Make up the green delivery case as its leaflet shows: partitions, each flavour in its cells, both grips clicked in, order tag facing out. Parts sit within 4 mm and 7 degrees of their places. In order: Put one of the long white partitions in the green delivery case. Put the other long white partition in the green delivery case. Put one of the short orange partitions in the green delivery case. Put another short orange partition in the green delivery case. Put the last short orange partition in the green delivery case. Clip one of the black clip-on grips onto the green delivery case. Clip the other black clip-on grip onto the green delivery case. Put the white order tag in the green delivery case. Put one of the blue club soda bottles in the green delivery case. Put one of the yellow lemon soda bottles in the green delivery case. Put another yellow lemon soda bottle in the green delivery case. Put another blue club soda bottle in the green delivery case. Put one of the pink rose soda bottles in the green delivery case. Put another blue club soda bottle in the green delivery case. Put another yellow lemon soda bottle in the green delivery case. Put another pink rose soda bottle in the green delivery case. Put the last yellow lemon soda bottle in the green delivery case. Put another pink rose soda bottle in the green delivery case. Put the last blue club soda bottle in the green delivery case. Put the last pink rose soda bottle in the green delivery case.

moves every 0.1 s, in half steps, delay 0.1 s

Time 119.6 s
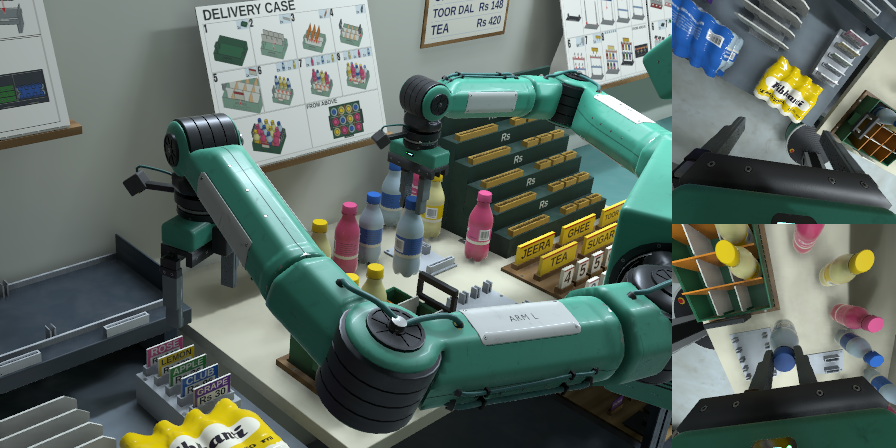C526 R548673626500600500433500574029e623628676 L468653498500600501547499588110e520622423

R476466411
R484472424
R494490446
R501508469
R502510490
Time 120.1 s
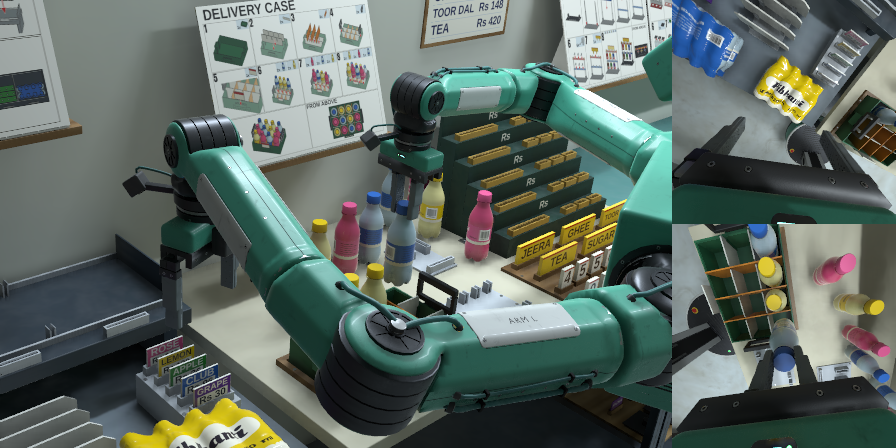C526 R543667606499600500433499574029e610625669 L468653497500600501547499588110e520622423

hold
hold
R504496499
hold
hold
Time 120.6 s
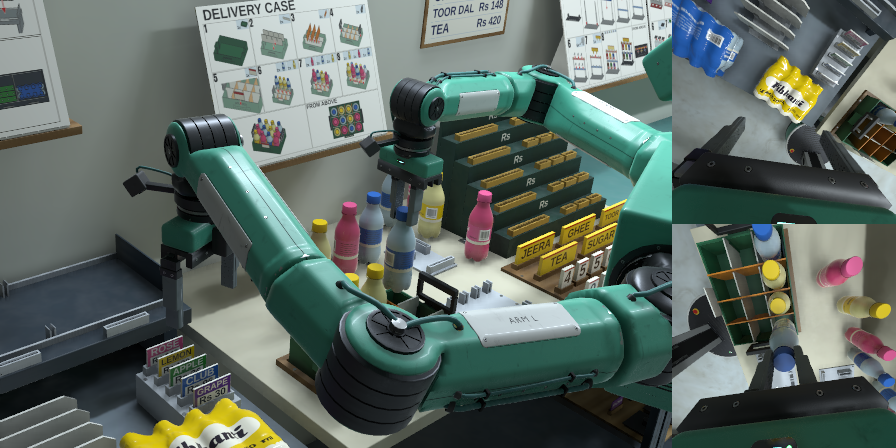C526 R543669605499600500433499574029e610626668 L468653498500600501547499588110e520622423

R502508502
R504520501
R504528499
R504530499
R502536500e498516500
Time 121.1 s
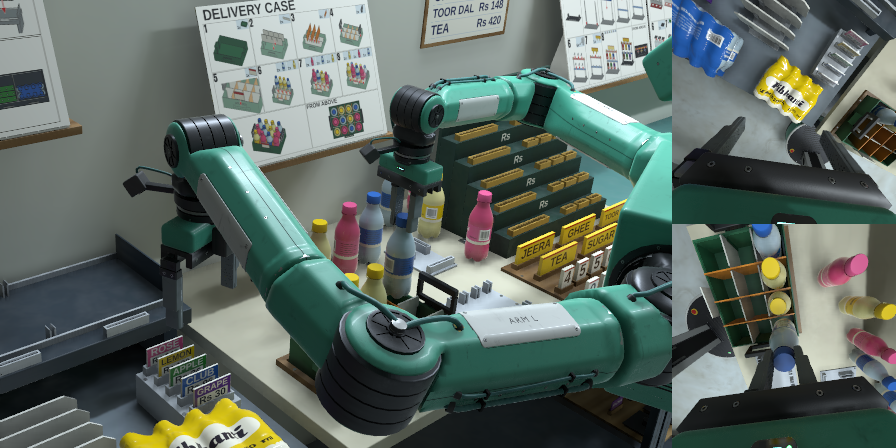C526 R543675605499600500433499574029e610629669 L468653498500600501547499588110e520622423

R502542502e500518502
R504548501e500524502
R504552501e500530502
R502546502e498528500
R502540500e498522500
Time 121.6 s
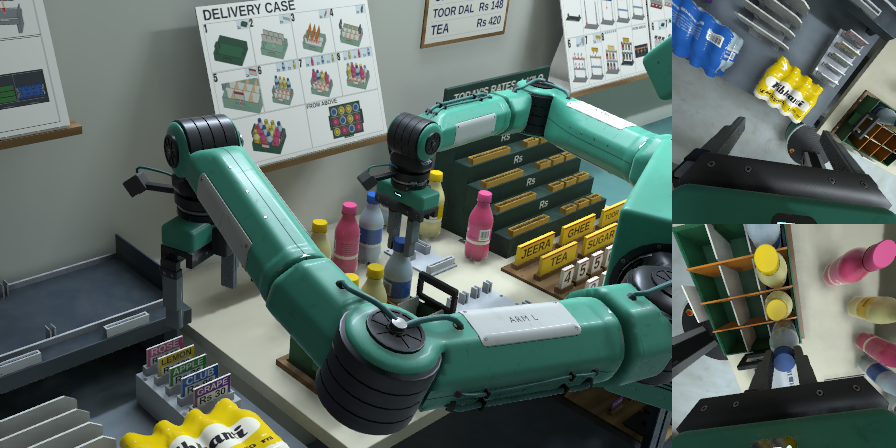C526 R543687606499600500433499574029e610635669 L468653498500600501547499588110e520622423

R502530500e498516498
R504518499e498510498
R502504500498500500500
hold
hold
